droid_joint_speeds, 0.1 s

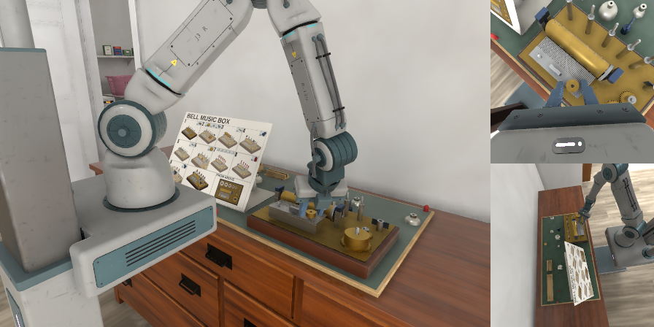R joints 50 38 -9 124 59 44 26, 368 -262 109, 38 37 -85, 70 -71 0, 35. Torso joints 611. Base. Camera -273 -589 462, 72 62 -31, 65 -76 0

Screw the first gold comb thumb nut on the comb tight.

[-0.49, 0.01, -0.21, -0.32, -1.07, 0.07, -0.03, 0.68, 0.000, 0.000, 0.000, 0.00]
